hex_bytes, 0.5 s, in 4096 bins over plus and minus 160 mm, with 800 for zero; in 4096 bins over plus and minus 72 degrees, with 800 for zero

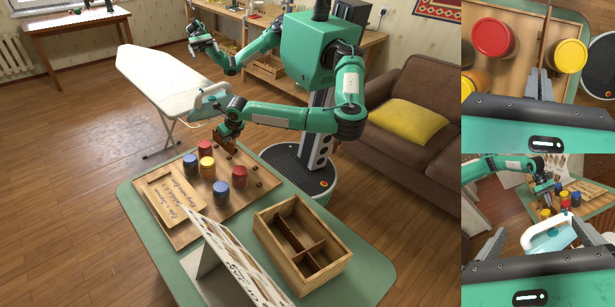R -120 479 1247, 32 28 -91, -95 10 -31, 110. L -25 703 862, -22 94 28, 79 0 62, 3. Base. Camera 803, 0 67 74, 100 1 0

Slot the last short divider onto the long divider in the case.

8037FB80280080080000048F7464278818016B9FFF800800800
